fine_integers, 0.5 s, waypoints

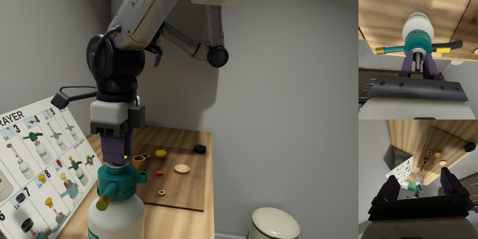R 262 -196 375, 16 39 -91, -92 -27 -28, 94. L 229 488 248, -2 0 -100, -21 -98 0, 26. Base. Camera 134 919 450, -3 -96 -29, -100 1 8
26167,-19552,37548,-22129,15671,1329,9400,22869,48804,24781,31228,-3363,-329,2594,0,0,0

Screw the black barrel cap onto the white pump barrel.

26163,-19554,37515,-22106,15725,1356,9400,23160,48281,28815,31231,-3353,-232,6594,4,-4,-5
